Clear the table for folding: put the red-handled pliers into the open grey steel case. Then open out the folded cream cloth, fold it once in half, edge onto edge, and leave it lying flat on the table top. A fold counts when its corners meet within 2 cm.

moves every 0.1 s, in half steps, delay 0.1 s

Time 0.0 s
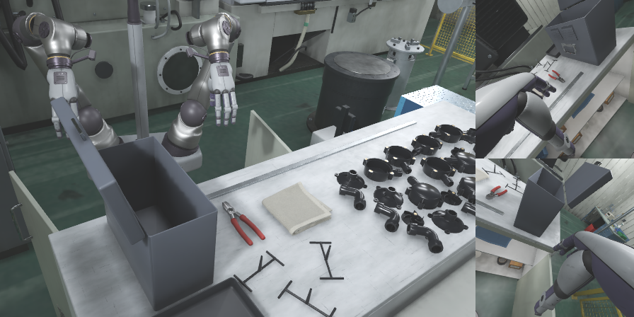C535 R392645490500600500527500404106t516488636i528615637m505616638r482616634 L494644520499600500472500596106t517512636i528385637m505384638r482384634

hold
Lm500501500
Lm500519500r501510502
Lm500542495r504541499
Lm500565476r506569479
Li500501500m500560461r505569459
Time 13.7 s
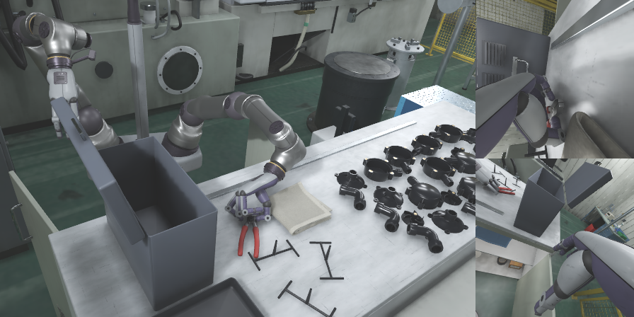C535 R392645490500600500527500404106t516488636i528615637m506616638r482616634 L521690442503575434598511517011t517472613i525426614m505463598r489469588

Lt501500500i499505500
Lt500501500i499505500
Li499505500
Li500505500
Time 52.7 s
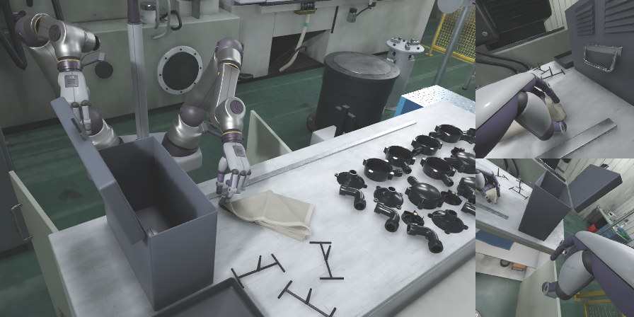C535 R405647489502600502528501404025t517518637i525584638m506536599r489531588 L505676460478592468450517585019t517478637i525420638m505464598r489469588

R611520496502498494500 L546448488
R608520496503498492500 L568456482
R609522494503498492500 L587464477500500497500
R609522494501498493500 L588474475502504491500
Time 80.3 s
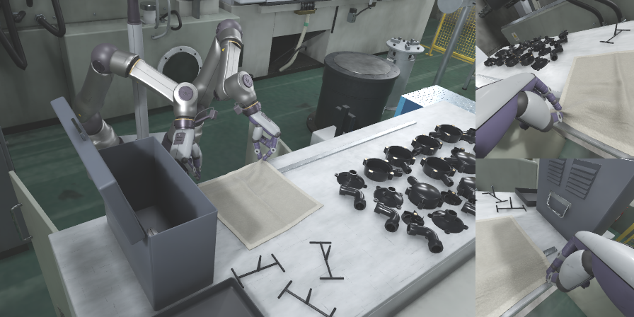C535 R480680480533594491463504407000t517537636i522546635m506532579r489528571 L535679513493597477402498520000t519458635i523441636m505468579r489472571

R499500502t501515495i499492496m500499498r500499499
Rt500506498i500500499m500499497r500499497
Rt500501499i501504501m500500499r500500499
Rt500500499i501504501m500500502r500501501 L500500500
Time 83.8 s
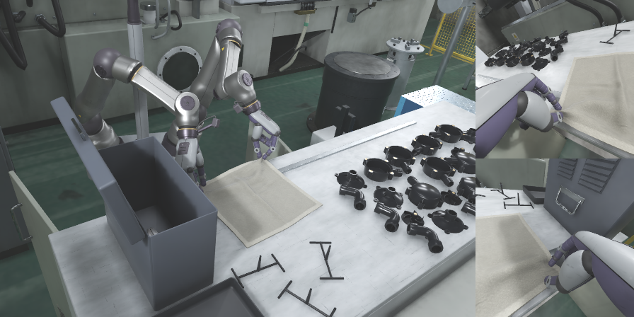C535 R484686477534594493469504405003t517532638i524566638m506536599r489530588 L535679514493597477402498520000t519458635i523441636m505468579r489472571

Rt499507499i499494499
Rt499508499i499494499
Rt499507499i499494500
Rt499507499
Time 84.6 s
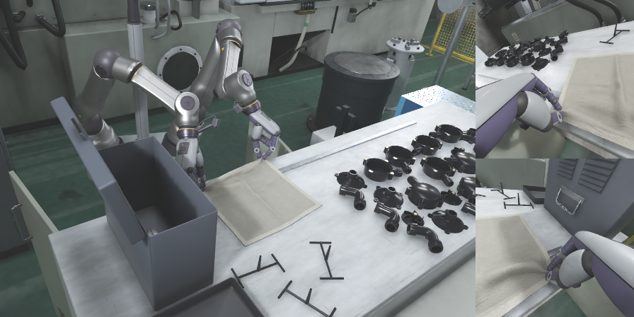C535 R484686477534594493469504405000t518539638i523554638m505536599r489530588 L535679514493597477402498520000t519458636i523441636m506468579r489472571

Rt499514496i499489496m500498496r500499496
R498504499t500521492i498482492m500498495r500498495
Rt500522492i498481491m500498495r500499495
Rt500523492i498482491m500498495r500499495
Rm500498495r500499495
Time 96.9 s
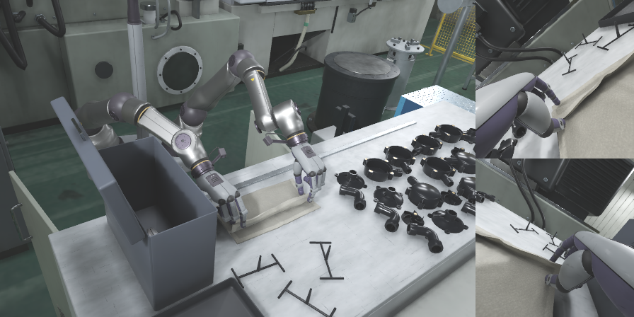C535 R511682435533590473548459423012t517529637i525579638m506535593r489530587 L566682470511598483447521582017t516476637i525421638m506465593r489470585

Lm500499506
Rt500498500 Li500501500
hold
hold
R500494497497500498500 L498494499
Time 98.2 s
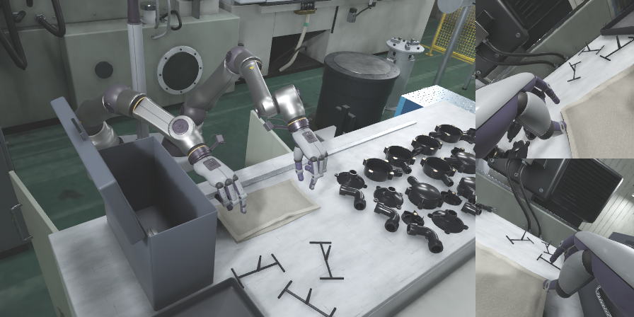C535 R508667439536588469547455424018t517523637i525579638m505537599r489531588 L563668474511598483447521582018t517477637i525421638m505464599r489469588

R458452569512500517500 L457452568504498501500
R450454576514502521500 L449454577506500502500
R448458582516502525500 L446460582505500504500
R450460580516502525500 L447464580505500504500
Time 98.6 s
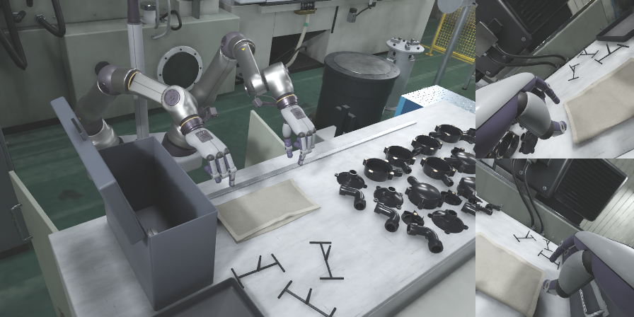C535 R498657455524594478551468420018t517523637i525579638m505537599r489531588 L553657490510598485446518582018t517477637i525421638m505464599r489469588

R453462575515502522500 L450466573505500504500
R465474554512502517500 L462474554505500504500
R477482535507502513500 L476484537
R489492517 L489494517
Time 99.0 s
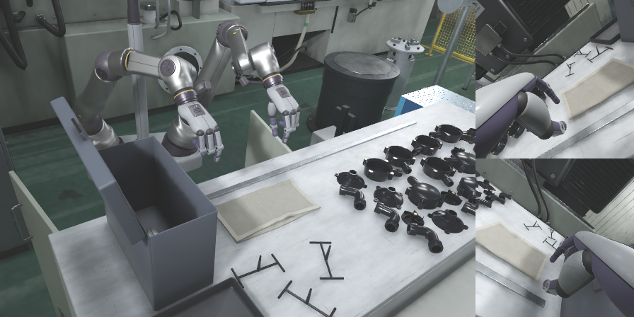C535 R489650469510599487554483417018t517523637i525579638m505537599r489531588 L544651504508599487446515583018t517477637i525421638m506464599r489469588

hold
hold
hold
hold
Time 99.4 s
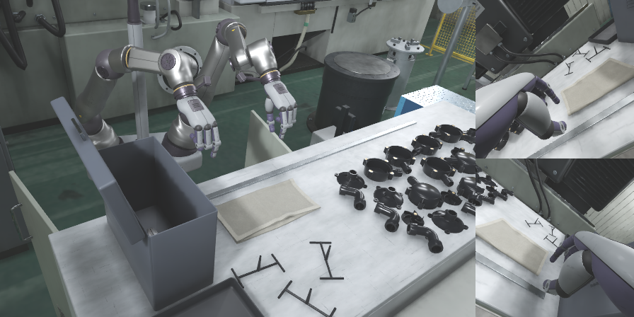C535 R488649471508599488554485417018t517523637i525579638m506537599r489531588 L543650506508599488446515583018t517477637i525421638m505464599r489469588

hold
hold
hold
hold
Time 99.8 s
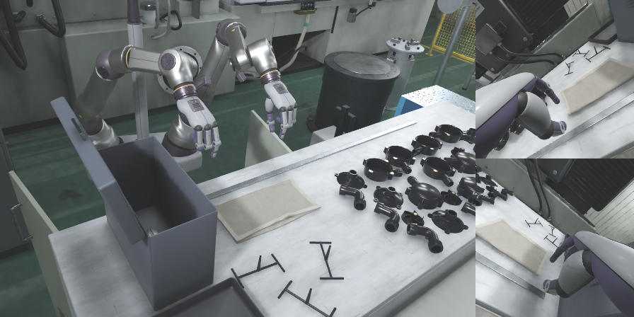C535 R488649471508599488554485417018t517523637i525579638m506537599r489531588 L543650505508599488446514583018t517477637i525421638m506464599r489469588

hold
hold
hold
hold
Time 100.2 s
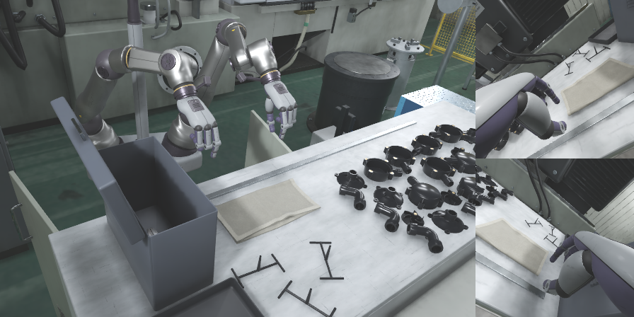C535 R488649471508599488554485417018t517523637i525579638m505537599r489531588 L543650505508599488446514583018t517477637i525421638m505464599r489469588

done
